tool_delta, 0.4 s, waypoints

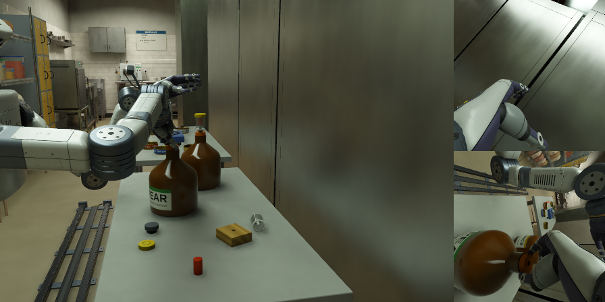R -183 254 1251, 46 84 29, -54 1 84, 22, tips 15 20 124, 15 70 126, 6 45 63, -10 43 56, -22 42 51. L -126 58 1365, 93 0 -36, -33 36 -87, 96, tips 15 12 123, 21 -106 124, 4 -106 125, -13 -107 122, -28 -104 102. Camera 479, 0 21 98, 100 0 0

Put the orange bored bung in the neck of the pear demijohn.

R489500484500500500508t499494500i499504500m500500500r500500500l501499501 L500500500
